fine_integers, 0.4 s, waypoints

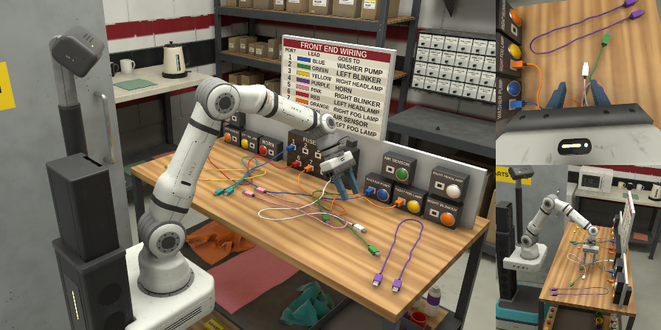R 565 -278 100, 1 -54 -84, -100 0 -1, 48. Base. Camera -522 -926 748, 64 65 -41, 71 -70 0
56506,-27767,9975,18965,-18981,5697,4774,0,0,0

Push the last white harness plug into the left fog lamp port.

54964,-30761,5248,17388,-20203,5216,4774,6,4,3
